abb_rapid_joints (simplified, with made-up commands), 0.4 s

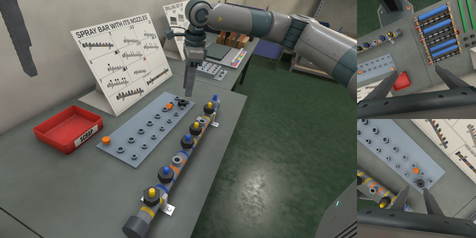R joints 90 52 -84 101 -89 96 5, 607 -321 93, -1 1 -100, 70 -72 -1, 48. L joints 125 37 -103 92 -62 98 -126, 594 221 319, 0 0 -100, 0 100 0, 128. Torso joints 563. Base. Camera 243 244 470, 45 -65 -61, -77 -63 10
T_ROB_R: MoveAbsJ [89.9,51.5,-84.3,100.8,-88.6,95.5,5.3], v10, fine, tool0;
T_ROB_R: g_MoveTo 48.1;
T_ROB_L: MoveAbsJ [125.2,37.0,-103.3,92.2,-62.1,97.6,-126.2], v10, fine, tool0;
T_ROB_L: g_MoveTo 128.0;
Set_torso [563.1];
Set_base [0.0,0.0,0.0];

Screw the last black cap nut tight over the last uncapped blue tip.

T_ROB_R: MoveAbsJ [87.3,50.6,-85.1,97.8,-91.6,92.7,-5.3], v100, fine, tool0;
Set_base [-0.1,0.0,0.0];
